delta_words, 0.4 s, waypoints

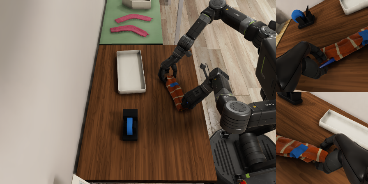R 158 1060 1067, 6 94 -33, -98 0 -18, 33, tips 15 21 124, 24 67 125, 6 72 125, -10 40 66, -22 40 59. L 247 1055 882, -6 99 13, 93 0 38, 16, tips 15 -31 124, 24 -63 125, 7 -62 125, -10 -40 66, -22 -39 59. Base. Camera 1078, -1 74 68, 100 1 0

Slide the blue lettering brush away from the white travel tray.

R down 1 tipaway 0 close 13t500507500i500492500m500494500r500500499l501500500 L down 1 tipaway 0 open 2t500500500i501499500m500497501r500500500l501500500 B500500500
